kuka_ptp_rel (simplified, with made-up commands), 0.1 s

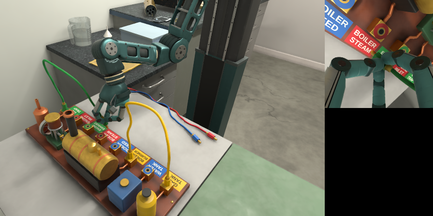R joints 9 19 89 26 -109 67, 515 -47 87, 25 -22 -94, 29 -91 29, 2, tips 0 0 143, 11 7 150, -12 7 150. Torso joints 833. Base. Camera 806 468 581, -59 -53 -61, -69 72 5

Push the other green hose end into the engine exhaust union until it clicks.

PTP_REL {A1 -0.85, A2 0.81, A3 -1.16, A4 -4.23, A5 1.67, A6 -0.99}
GRIP(17.5)
